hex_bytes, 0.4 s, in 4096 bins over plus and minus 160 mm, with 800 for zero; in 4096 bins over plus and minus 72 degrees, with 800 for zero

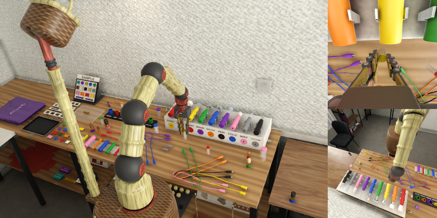R -10 1248 1555, 0 100 -1, 89 0 -45, 21. Base. Camera 1319, -6 57 82, 99 11 0

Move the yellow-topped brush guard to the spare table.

7979C8493800800800DDA800800800
